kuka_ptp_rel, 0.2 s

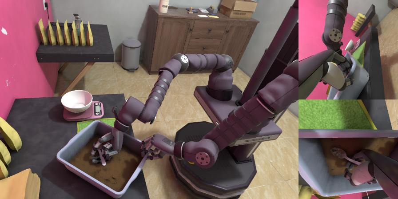R joints -13 82 35 54 -81 33 -118, 852 197 65, 92 30 -26, -33 23 -92, 9, tips 20 54 131, 21 78 141, 4 78 141, -9 30 61, -21 31 56. L joints 17 26 -5 124 -76 -42 -6, 637 254 81, 54 -13 -83, -45 79 -41, 0, tips 14 -33 139, 23 -49 140, 6 -47 140, -9 -37 58, -23 -35 52. Torso joints 286. Camera 824 692 735, -27 -74 -61, -96 25 13

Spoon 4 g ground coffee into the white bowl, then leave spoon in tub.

R: GRIP(8.3)
